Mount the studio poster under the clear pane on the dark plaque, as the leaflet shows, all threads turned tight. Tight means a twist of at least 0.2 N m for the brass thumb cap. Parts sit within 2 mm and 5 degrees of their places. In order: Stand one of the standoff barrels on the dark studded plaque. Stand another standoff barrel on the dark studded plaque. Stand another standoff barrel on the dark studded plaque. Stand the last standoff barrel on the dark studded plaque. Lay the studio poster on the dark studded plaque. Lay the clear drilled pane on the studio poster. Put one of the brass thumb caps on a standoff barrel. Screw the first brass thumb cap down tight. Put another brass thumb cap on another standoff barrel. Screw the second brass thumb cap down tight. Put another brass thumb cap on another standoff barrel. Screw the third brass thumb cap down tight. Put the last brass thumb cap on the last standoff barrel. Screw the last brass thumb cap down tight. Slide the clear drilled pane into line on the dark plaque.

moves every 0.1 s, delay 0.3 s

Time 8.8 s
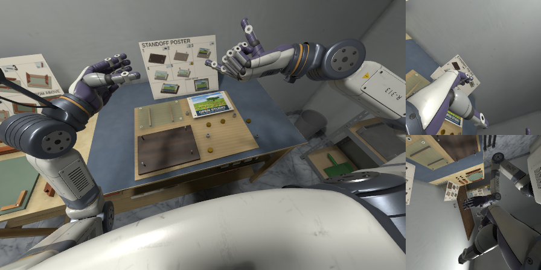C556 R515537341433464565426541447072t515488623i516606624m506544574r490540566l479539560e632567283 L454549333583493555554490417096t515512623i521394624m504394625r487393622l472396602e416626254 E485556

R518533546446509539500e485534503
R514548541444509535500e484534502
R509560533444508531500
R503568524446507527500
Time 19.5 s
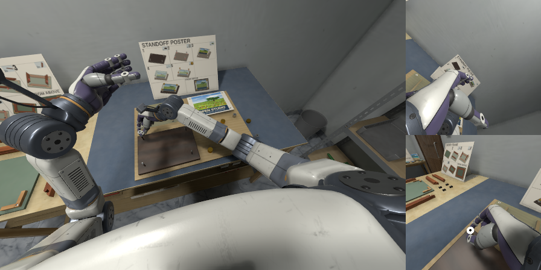C556 R430627339453579460435500576005t515532625i516560625m507545563r490542556l478541551e543614310 L454549333583493555554490417096t515512623i521394624m504394625r487393622l472396602e416626254 E485556

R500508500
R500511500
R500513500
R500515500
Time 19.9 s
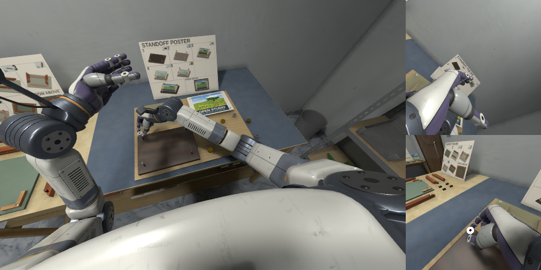C556 R430629339453579460435500576005t515532625i516560625m507545563r490542556l478541551e542615309 L454549333583493555554490417096t515512623i521394624m504394625r487393622l472396602e416626254 E485556

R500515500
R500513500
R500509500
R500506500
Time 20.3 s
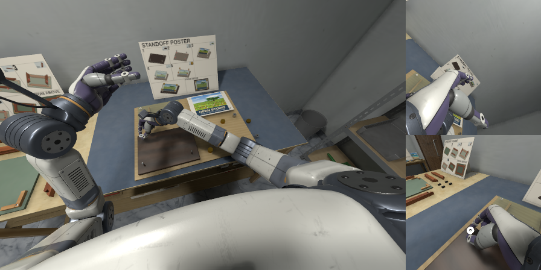C556 R430634339453579460435500576005t516532625i516560625m507545563r490542556l478541551e543616308 L454549333583493555554490417096t515512623i521394624m504394625r487393622l472396602e416626254 E485556

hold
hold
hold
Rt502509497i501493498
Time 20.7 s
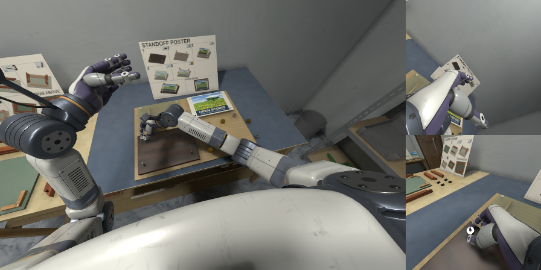C556 R430638339453579460435500576005t516532625i516560625m507545563r490542556l478541551e543617306 L454549333583493555554490417096t515512623i521394624m504394625r487393622l472396602e416626254 E485556

Rt500503499i500497499
Rt500499500i500501500
Rt500496500i500503500
Rt500495500i500505500
Rt500488500i500513500m500498503r500500503l500500503
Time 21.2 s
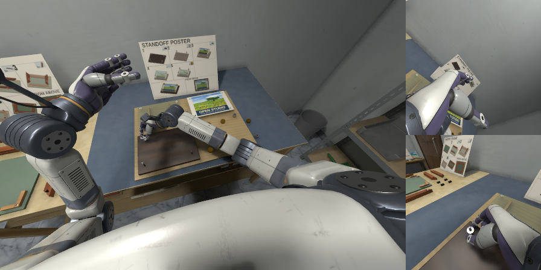C556 R430638339453579460435500576006t516532624i516560625m507545563r490542556l478541551e543617306 L454549333583493555554490417096t515512623i521394624m504394625r487393622l472396602e416626254 E485556

Rt499491500i499511500m500498505r500499504l500499503
Ri499507500m500499509r500498507l501498506
Rm500500506r500500504
Rm500501506r500500504l500500503
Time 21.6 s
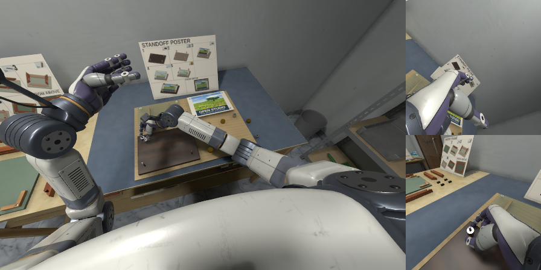C556 R430638339453579460435500576018t516523625i516569626m507544565r490542557l478541552e543617306 L454549333583493555554490417096t515512623i521394624m504394625r487393622l472396602e416626254 E485556

Rr500500502l500500502
Rr500500502l500500502
R500497500t500501500r500500502
R500488500
